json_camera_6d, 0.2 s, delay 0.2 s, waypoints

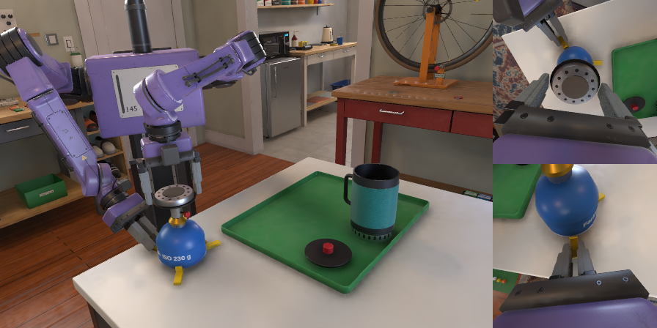R -224 187 873, 69 71 -9, -47 35 -81, 15. L -156 60 776, 6 93 37, 93 -19 32, 94. Camera 506, -6 -93 -37
{"right": {"position": [-0.224, 0.187, 0.873], "rotation": [0.545, -0.605, -0.580, -0.469, 0.353, -0.809], "gripper": 0.015}, "left": {"position": [-0.156, 0.060, 0.776], "rotation": [-0.366, -0.327, 0.871, 0.929, -0.189, 0.319], "gripper": 0.094}}

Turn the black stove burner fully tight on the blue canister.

{"right": {"position": [-0.225, 0.187, 0.872], "rotation": [0.541, -0.607, -0.582, -0.465, 0.360, -0.808], "gripper": 0.007}, "left": {"position": [-0.156, 0.059, 0.776], "rotation": [-0.947, -0.069, 0.314, 0.317, -0.374, 0.872], "gripper": 0.094}}
